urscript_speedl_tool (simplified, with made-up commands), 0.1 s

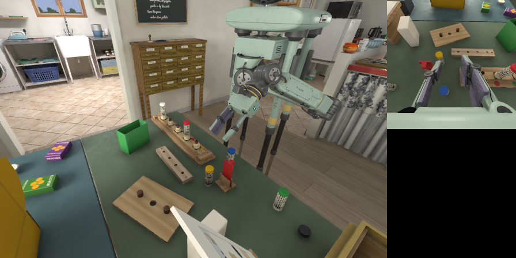R 97 323 498, -62 64 -45, -59 0 81, 42. Camera 472, 1 53 85, 100 -1 0

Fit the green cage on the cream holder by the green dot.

speedl(in_tool([-0.006, -0.195, 0.002, 0.55, -0.01, -0.42]), a=5)
rq_move(166)
